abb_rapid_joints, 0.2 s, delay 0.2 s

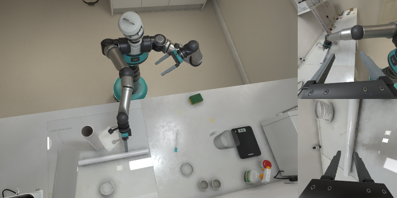R joints 111 -20 137 51 69 37 61, 698 -159 78, 66 0 -75, -75 1 -66, 40. L joints 87 53 -22 111 -58 89 -10, 309 100 359, 25 -83 -49, -97 -18 -19, 80. Torso joints 174. Camera 883 -201 1392, -35 18 -92, 19 98 11
T_ROB_R: MoveAbsJ [111.3,-19.7,136.7,51.5,68.6,37.3,61.2], vmax, fine, tool0;
T_ROB_R: g_MoveTo 40.0;
T_ROB_L: MoveAbsJ [86.7,52.9,-21.5,111.4,-58.0,89.2,-10.0], vmax, fine, tool0;
T_ROB_L: g_MoveTo 80.0;
Set_torso [173.6];

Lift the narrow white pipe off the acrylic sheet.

T_ROB_R: MoveAbsJ [102.4,-15.5,132.7,38.4,66.1,37.7,68.3], vmax, fine, tool0;
